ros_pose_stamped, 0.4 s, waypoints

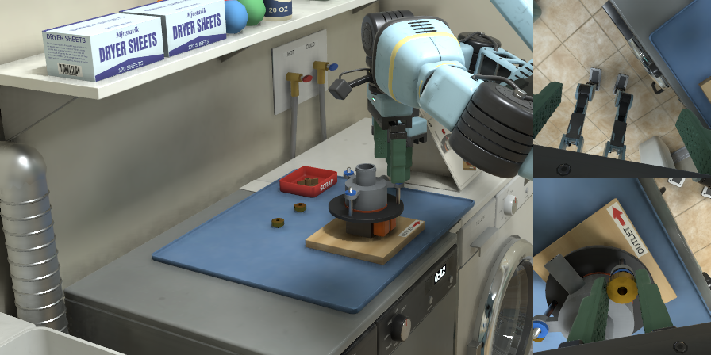R 330 -370 154, 0 0 -100, -51 86 0, 27. L 431 -21 306, 0 0 -100, 0 -100 0, 110. Base. Camera 735 1301 794, -7 -93 -35, -99 10 -5
right_pose: {position: {x: 0.3303, y: -0.3704, z: 0.1537}, orientation: {x: 0.267, y: -0.964, z: 0.001, w: 0.002}}
right_gripper: {position: 0.0267}
left_pose: {position: {x: 0.4311, y: -0.0207, z: 0.3061}, orientation: {x: -1.000, y: 0.000, z: 0.000, w: 0.000}}
left_gripper: {position: 0.1100}
base: {forward: 0.0000, left: 0.0000, turn_left: 0.000}

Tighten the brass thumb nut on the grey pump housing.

right_pose: {position: {x: 0.3313, y: -0.3690, z: 0.1539}, orientation: {x: -0.189, y: -0.982, z: 0.001, w: -0.004}}
right_gripper: {position: 0.0000}
left_pose: {position: {x: 0.4316, y: -0.0204, z: 0.3059}, orientation: {x: -1.000, y: 0.000, z: 0.000, w: 0.000}}
base: {forward: 0.0001, left: 0.0001, turn_left: 0.000}
